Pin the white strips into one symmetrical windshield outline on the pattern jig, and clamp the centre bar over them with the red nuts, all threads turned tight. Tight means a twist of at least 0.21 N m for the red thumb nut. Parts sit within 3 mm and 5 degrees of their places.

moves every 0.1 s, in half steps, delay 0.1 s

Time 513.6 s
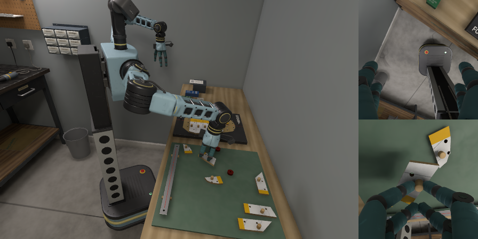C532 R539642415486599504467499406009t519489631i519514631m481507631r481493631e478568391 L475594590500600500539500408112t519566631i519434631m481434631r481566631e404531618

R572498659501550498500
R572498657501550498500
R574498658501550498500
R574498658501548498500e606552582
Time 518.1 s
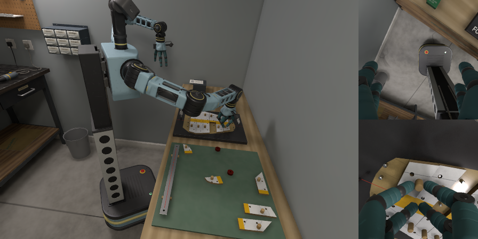C532 R577652492496599515407502462015t519486632i519516631m481509631r481491631e520592435 L475594590500600500539500408112t519566631i519434631m481434631r481566631e404531618

R496454498t500490500i500508500r500486500
R497464497500502500500i500504500
R493466486500506500500
R488464468500512500500
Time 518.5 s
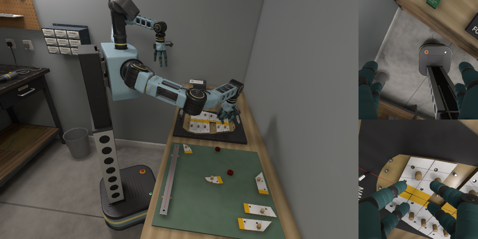C532 R577646492496599514407502463032t519476631i519524631m481522631r481478631e520590434 L475594590500600500539500408112t519566631i519434631m481434631r481566631e404531618

R478470437500524500500r500499500
R470484410499536502500r500499500
R462494380499546502500
R453498359499554502500
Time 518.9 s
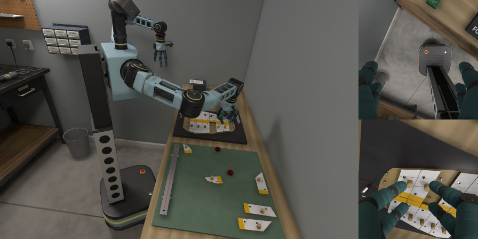C532 R573642481499599515403502477031t519476631i519523631m481524631r481477631e517588425 L475594590500600500539500408112t519566631i519434631m481434631r481566631e404531618

R450498346499560502500
R449500339499562502500
R447500339500562504500
R448500337500562504500
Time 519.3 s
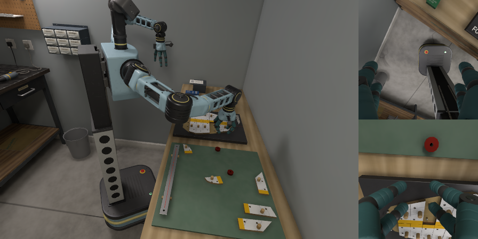C532 R565642452504599514401502516031t519476631i519523631m481524631r481476631e499580402 L475594590500600500539500408112t519566631i519434631m481434631r481566631e404531618

R448498337498562504500
R448498337499564502500
R448498337499564502500e405444462
R447502339499562502500e416454473
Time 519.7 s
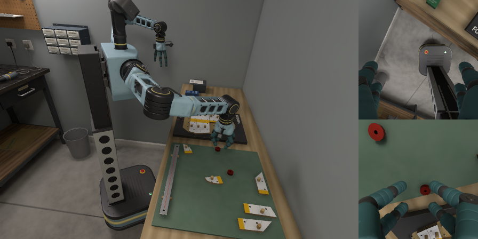C532 R556642424508599512414501551031t519476631i519523631m481524631r481476631e482569393 L475594590500600500539500408112t519566631i519434631m481434631r481566631e404531618

R451518354499556502500e431468482
R459538372499548502500
R467552402499536502500
R477554428499526502500
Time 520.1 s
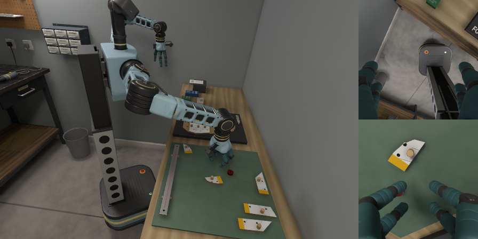C532 R550646403510599510431500573031t519476631i519523631m481524631r481476631e473565390 L475594590500600500539500408112t519566631i519434631m481434631r481566631e404531618

R485536460498516499500
R490518483
R495502496498502499500
R496498500
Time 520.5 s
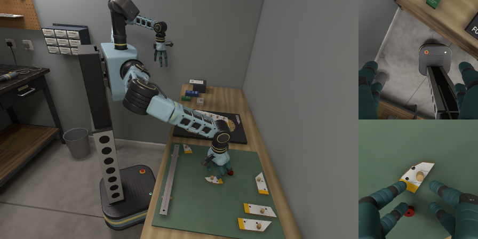C532 R548652396511599509438500579031t519476631i519523631m481524631r481476631e472565390 L475594590500600500539500408112t519566631i519434631m481434631r481566631e404531618

hold
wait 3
R497498503
R498498504
hold
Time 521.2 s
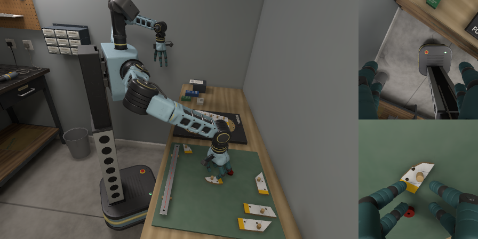C532 R548652396511599509438500578031t519476631i519523631m481524631r481476631e472565390 L475594590500600500539500408112t519566631i519434631m481434631r481566631e404531618

hold
R497498501
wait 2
R495510502t500506500i500494500m500495500r500505500
R492524503
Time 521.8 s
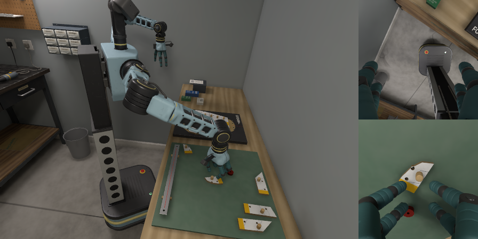C532 R548652397511599509438500578031t519476631i519523631m481524631r481476631e472565390 L475594590500600500539500408112t519566631i519434631m481434631r481566631e404531618

R492530503t500506500i500494500m500495500r500505500
R495526502t500506500i500494500m500495500r500505500
R497518501t500506500i500494500m500495500r500505500
R497512501t500506500i500494500m500495500r500505500
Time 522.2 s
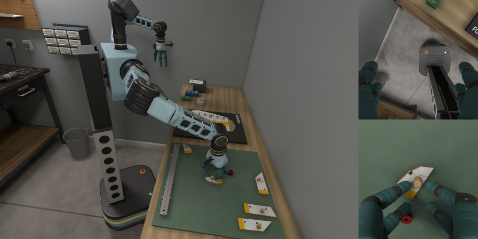C532 R547657397511599509438500578016t519484632i519516631m481518631r481482631e474566391 L475594590500600500539500408112t519566631i519434631m481434631r481566631e404531618

Rt500506500i500494500m500495500r500505500
Rt500501500i500499500m500495500r500505500
Rm500495500r500505500
Rt500500499m500495500r500505500
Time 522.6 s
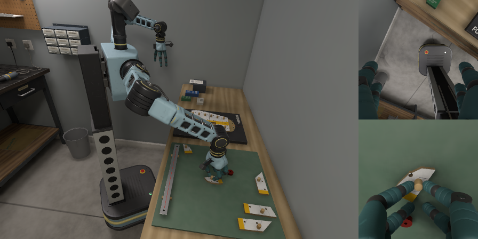C532 R547658397511599509438500578010t519487632i519514632m481512631r481488631e474566391 L475594590500600500539500408112t519566631i519434631m481434631r481566631e404531618

Rm500495500r500505500
Rm500495500r500505500
Rt500502499i500496498m500499499r500501499
Rt500505498i500493497m500496498r500504498
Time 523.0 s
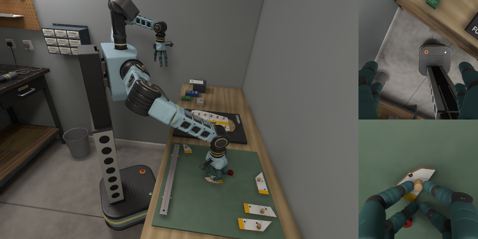C532 R547658397511599509438500578011t519487631i519514632m481507631r481493631e474566391 L475594590500600500539500408112t519566631i519434631m481434631r481566631e404531618

hold
hold
Rt500504499
hold
hold
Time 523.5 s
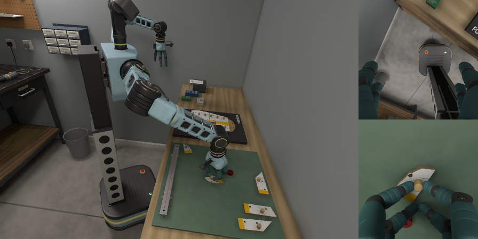C532 R547658397511599509438500578009t519488631i519513631m481507631r481493630e474566391 L475594590500600500539500408112t519566631i519434631m481434631r481566631e404531618

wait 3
R497492501
R497486501
R497476501
R497466501
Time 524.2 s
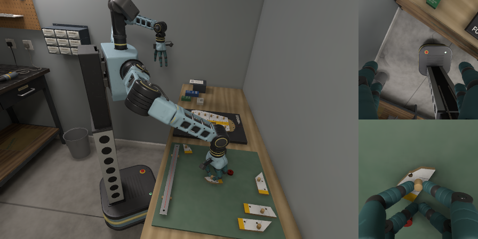C532 R547657397511599509438500578009t519488631i519513631m481507631r481493630e474566391 L475594590500600500539500408112t519566631i519434631m481434631r481566631e404531618

R497452501
R497444501
R497452501
R498464504
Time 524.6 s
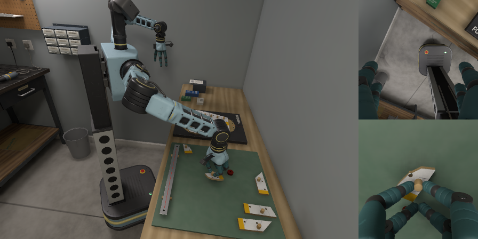C532 R547649397511599508438500578009t519488631i519513631m481507631r481493630e471563390 L475594590500600500539500408112t519566631i519434631m481434631r481566631e404531618

R504464515500496500500
R512460532500488500500
R524466559500478500500
R532480585500468500500
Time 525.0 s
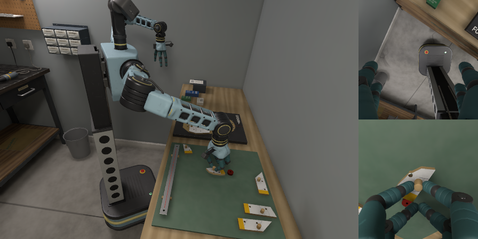C532 R548644399511599509436500577009t519488631i519513631m481507631r481493630e470563390 L475594590500600500539500408112t519566631i519434631m481434631r481566631e404531618

R543492609500458500500
R550498629500452500500
R555498641500448500500
R557498643500446500500
